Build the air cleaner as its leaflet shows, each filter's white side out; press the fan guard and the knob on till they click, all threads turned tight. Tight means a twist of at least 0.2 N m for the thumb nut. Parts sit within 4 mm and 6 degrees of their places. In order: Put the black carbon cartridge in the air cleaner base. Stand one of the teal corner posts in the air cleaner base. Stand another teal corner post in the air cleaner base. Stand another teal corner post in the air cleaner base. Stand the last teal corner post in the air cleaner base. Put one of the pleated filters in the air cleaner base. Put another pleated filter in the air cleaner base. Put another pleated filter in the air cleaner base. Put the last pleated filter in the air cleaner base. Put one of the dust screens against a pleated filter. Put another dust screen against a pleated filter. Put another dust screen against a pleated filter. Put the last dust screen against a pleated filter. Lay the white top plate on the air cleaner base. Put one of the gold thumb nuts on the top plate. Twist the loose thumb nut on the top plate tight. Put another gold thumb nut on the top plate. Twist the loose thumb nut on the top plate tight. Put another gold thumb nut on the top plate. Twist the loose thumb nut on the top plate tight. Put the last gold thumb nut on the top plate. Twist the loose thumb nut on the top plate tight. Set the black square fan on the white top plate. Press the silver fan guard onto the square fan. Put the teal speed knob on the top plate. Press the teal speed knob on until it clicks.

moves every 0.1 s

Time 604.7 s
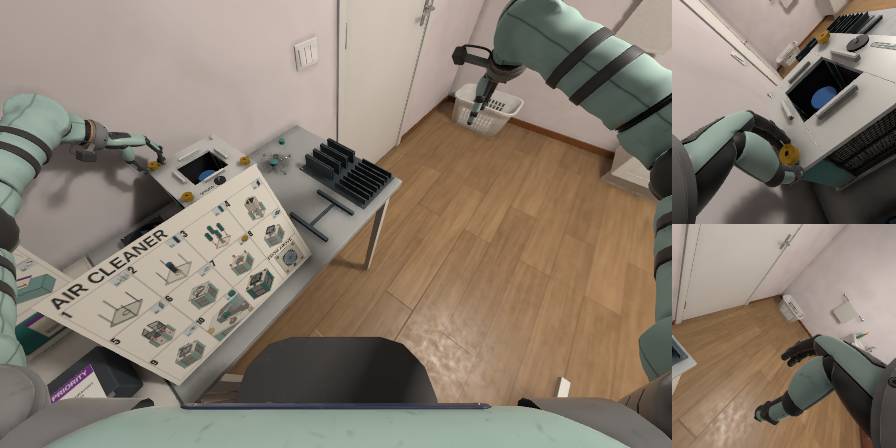C555 R580572381499600497554503584068t512498604i518580605m503580605e605542299 L375606374500600500445500416033t512484604i518437606m503437605e385557288 E500552

hold
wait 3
L501498499500492500500
L501498499500478501500
L500497498500465501500
L501498497500457500500
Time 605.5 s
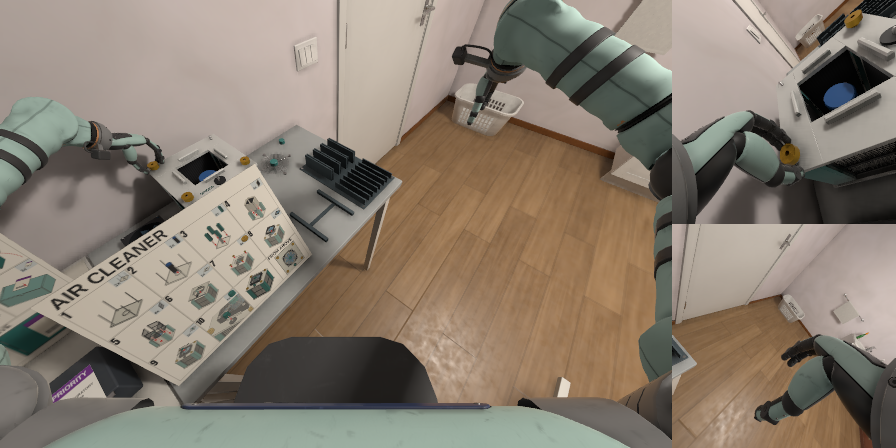C555 R580572381499600497554503584068t512498604i518580605m503580605e605542299 L375606374499600499473499404033t512484604i518438606m503437605e379555280 E500552

L502498498501454499500
L502498499501454499500e500482501
L501498499500453500500
L501498500500452500500
L501498500501452501500
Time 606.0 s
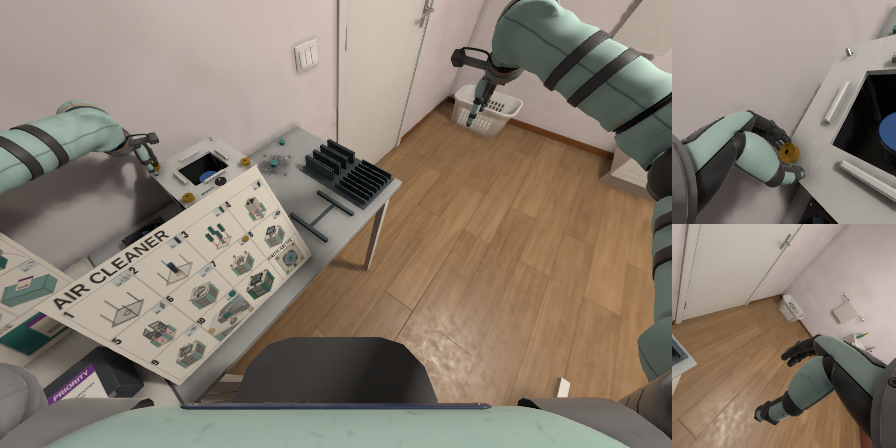C555 R580572382499600497554503584068t512498604i518580605m503580605e605542299 L375607374501600500558499418033t512484604i518438606m503437605e379548282 E500552

L500497500500453501500
L500497499500453501500
L501498499499452501500
L502498499499455501500
L502498499499460501500
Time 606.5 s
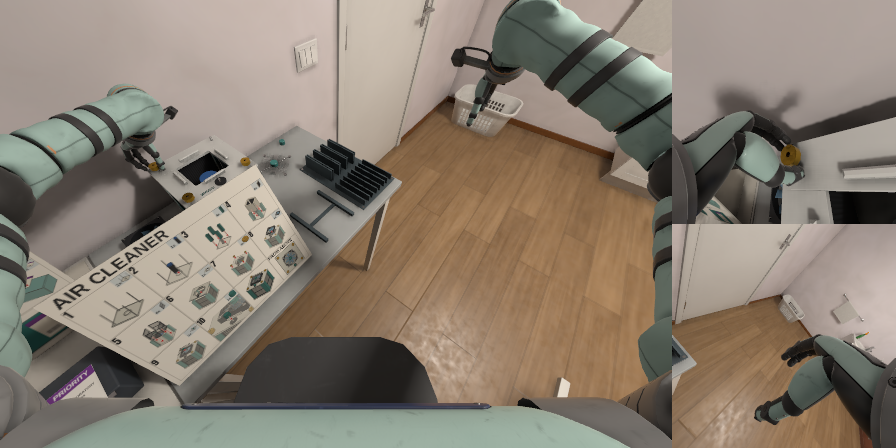C555 R580572381499600497554503584068t512498604i518580605m503580605e605542299 L374606374501600501599500485033t512484604i518438606m503437605e394551297 E500552

L501498498499471500500
L502498496499487500500
hold
hold
hold
